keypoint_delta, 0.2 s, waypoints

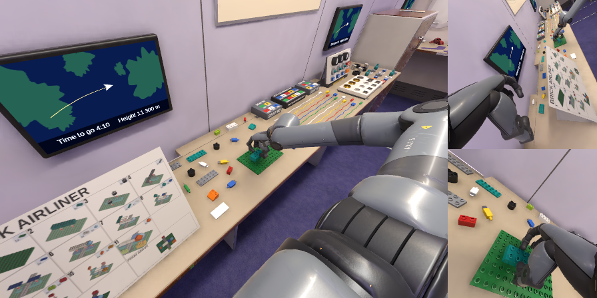R 151 564 593, 2 100 -4, -57 5 82, 15, tips 17 24 109, 26 65 109, 6 45 63, -14 43 56. L -530 184 68, -1 100 0, -25 0 -97, 25, tips 18 -18 107, 27 -75 109, 6 -44 75, -13 -40 67. Base. Head -40 42. Camera 1384, 0 67 74, 100 0 0

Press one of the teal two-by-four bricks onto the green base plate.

R501506500491501514509499491t502519491i499481490m500500500r500500500 L500500500499500496501500505t500500500i500500499m500501500r500501500 B500500500 E500500
